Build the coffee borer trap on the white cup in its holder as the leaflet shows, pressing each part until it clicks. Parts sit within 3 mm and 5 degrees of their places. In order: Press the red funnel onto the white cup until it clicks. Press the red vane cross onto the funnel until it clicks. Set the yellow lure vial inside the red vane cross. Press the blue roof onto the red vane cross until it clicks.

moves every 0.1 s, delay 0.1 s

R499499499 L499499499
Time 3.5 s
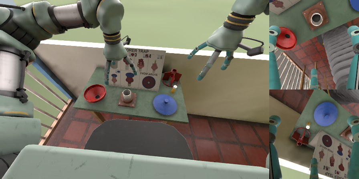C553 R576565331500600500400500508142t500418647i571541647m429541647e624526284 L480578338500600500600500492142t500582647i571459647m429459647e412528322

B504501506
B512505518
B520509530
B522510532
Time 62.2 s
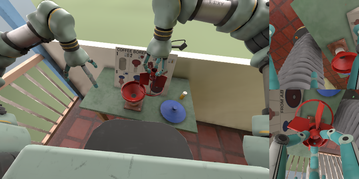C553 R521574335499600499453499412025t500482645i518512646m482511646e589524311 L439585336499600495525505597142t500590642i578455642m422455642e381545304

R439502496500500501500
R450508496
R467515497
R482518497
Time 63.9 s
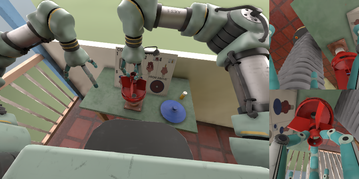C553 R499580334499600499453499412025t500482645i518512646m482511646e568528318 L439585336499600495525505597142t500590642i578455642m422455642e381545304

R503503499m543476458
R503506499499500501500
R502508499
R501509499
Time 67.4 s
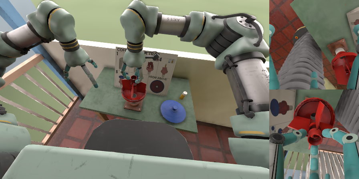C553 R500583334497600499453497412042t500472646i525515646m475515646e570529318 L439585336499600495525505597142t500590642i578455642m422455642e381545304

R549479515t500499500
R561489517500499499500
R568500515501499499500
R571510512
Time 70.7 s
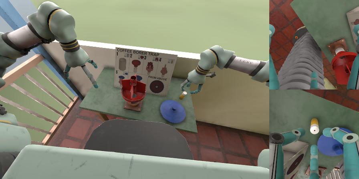C553 R588621344500600500458500409044t500470647i526515647m474515647e627551286 L439586336499600495525505597142t500590642i578455642m422455642e381545304

R498521498
R499526499
R500525499
R500521499
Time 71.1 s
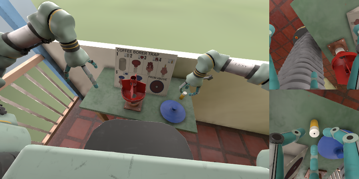C553 R587627343500600500458500409044t500470647i526515647m474515647e627554286 L439586336499600495525505597142t500590642i578455642m422455642e381545304

R500514499
R500507499
hold
hold
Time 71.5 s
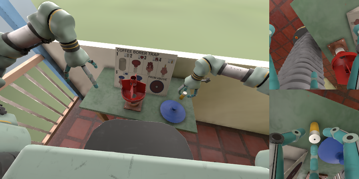C553 R587632343500600500458500409044t500470647i526515647m474515647e627557287 L439586336499600495525505597142t500590642i578455642m422455642e381545304

hold
Rt500504500i497498500m504497500
Rt500512500i490494500m511494500
Rt500512500i490494500m511494500
Rt500511500i490494500m507496500
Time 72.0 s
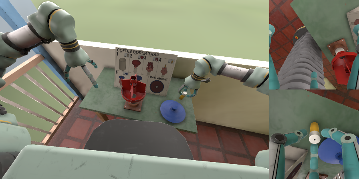C553 R588632344500600500458500409030t500478647i521512647m480512647e627557287 L439586336499600495525505597142t500590642i578455642m422455642e381545304

Rt500510496i487492494m514492493
Rt500523486i471483478m530482477
Rt500534474i459476459m541476459
Rt500535474i459476458m542476458
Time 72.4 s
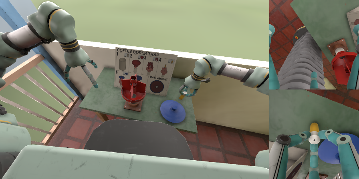C553 R588632344500600500458500409018t500484646i515509646m485508646e627557287 L439586336499600495525505597142t500590642i578455642m422455642e381545304

Rt500534474m542476457
Ri459475458
hold
hold
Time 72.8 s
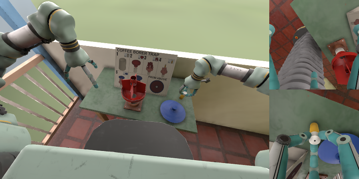C553 R588632343500600500458500409017t500485645i515510646m485508646e627557287 L439586336499600495525505597142t500590642i578455642m422455642e381545304

R500489499
R500478499
R499462499
R499449498
R495437498
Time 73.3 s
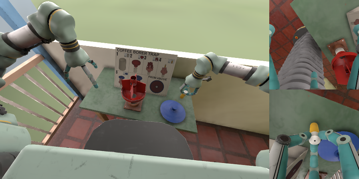C553 R587628343500600500458500409017t500485645i515510646m485508646e627555286 L439586336499600495525505597142t500590642i578455642m422455642e381545304

R491429498
R481427497
R472428496
R461434495499500500500
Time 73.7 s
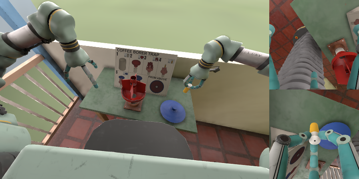C553 R584606343500600500458500409017t500485645i515510646m485508646e626542287 L439586336499600495525505597142t500590642i578455642m422455642e381545304

R452441493t500533475i459475457m543477457
R443449493
R437456492499500500500
R432463491
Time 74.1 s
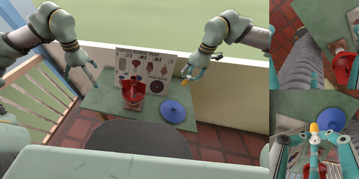C553 R573590342500600500458500409017t500485645i515510646m485509646e621535291 L439586336499600495525505597142t500590642i578455642m422455642e381545304

R430468491
R428471490
R428472491499500501500
R428472491
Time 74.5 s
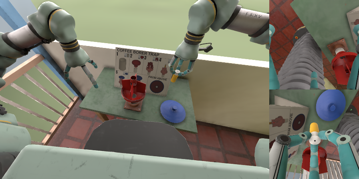C553 R552579340500600499458499409017t500485645i515510646m485509646e609528300 L439586336499600495525505597142t500590642i578455642m422455642e381545304

R428472491
R428473491
R428473490
R430475490
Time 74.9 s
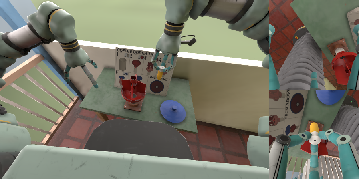C553 R530571338500600498458498409017t500485645i515510646m485509646e593523309 L439586336499600495525505597142t500590642i578455642m422455642e381545304

R434477490499500500500
R441482491
R449487493
R463496494
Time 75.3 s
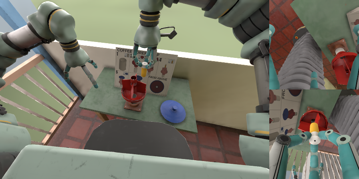C553 R509564335500600497458498409017t500485645i515510646m485509646e575517313 L439586336499600495525505597142t500590642i578455642m422455642e381545304

R476503495
R488506497
hold
hold
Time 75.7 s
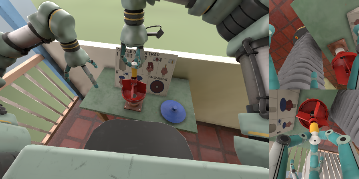C553 R499564334500600497458498409017t500485645i515510646m485509646e566517315 L439586336499600495525505597142t500590642i578455642m422455642e382545304

R500500498t500532476i459475456
hold
hold
hold
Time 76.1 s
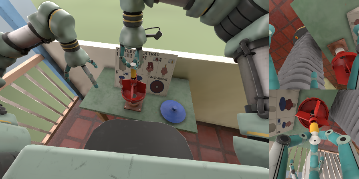C553 R499565334500600497458497409017t500485645i515510646m485509646e565517315 L439586336499600495525505597142t500590642i578455642m422455642e381545304

hold
R502499499
R503499499
hold
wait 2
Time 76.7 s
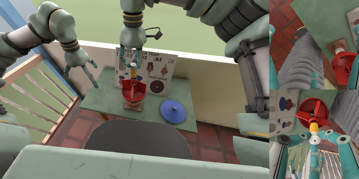C553 R499565334500600497458497409017t500485645i515509646m485509646e566517315 L439586336499600495525505597142t500590642i578455642m422455642e381545304

hold
R502501498
R502503498m543478457
R502506498500500501500
R501508499
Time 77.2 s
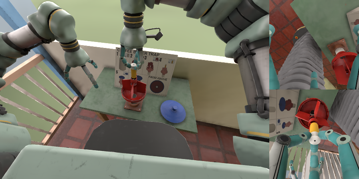C553 R499566334500600497458497409017t500485645i515509646m485509646e566518315 L439586336499600495525505597142t500590642i578455642m422455642e381545304

R501512499
R501515499
R501520498
R501523498
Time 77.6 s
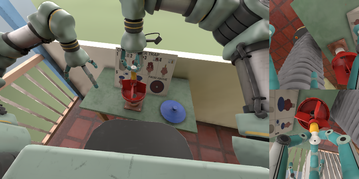C553 R499570334499600497458497409017t500485645i515509646m486509646e567520316 L439586336499600495525505597142t500590642i578455642m422455642e381545304

R501524498
R502523498
R501520499
R501517499
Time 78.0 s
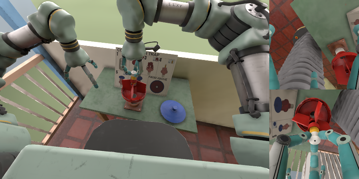C553 R499578334499600497458497409017t500485645i515509646m486509646e568526318 L439586336499600495525505597142t500590642i578455642m422455642e381545304

R501513499
R501510499
R501506498
R501503498t499532477i458476455
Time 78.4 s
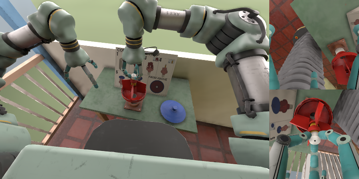C553 R499581334499600497458497409017t500485644i515509646m486509645e568529319 L439586336499600495525505597142t500590642i578455642m422455642e381545304

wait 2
R501501499t500525484i465480469m536481470
R501500499t500509496i486492493m515493493
R501499499t500499500i500500501m500500501
R501498499t500498500i501500500m499501500
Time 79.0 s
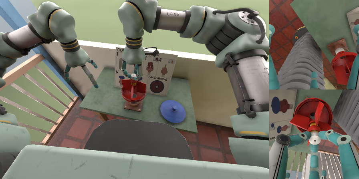C553 R499581334499600497458497409019t500484645i516510646m485509646e568529319 L439586336499600495525505597142t500590642i578455642m422455642e381545304

R501498498t500497500i502501500m498501500
R502496498t500497499i503501499m497502499
R503488498t500487501i510505500m489506500
R506480498i510505500
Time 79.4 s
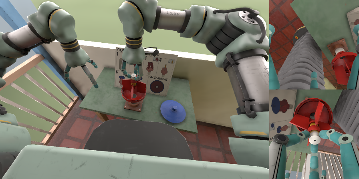C553 R499581334499600497458497409026t500480645i519512646m482511646e568529319 L439586336499600495525505597142t500590642i578455642m422455642e381545304

R517474494
R531473490i503501500
R548480485501500500500
R561491482t500499500
